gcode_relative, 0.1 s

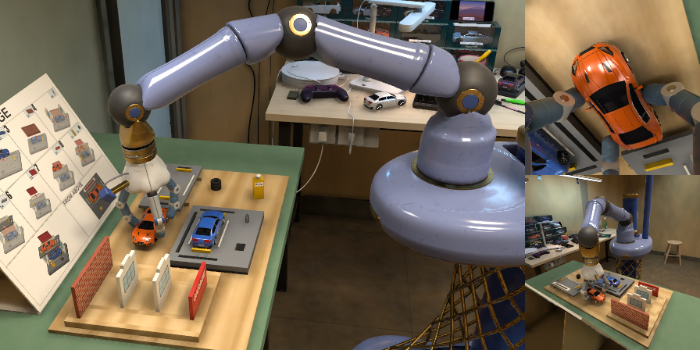R 655 -18 37, -10 -4 -99, 21 -98 2, 58, tips 0 -35 146, 35 19 146, -32 16 146. Base. Camera 610 977 684, -14 -86 -49, -99 16 0

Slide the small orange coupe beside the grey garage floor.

G91 G1 X-0.4 Y-0.5 Z-3.1 A0.0 B0.0 C0.0 S43.9
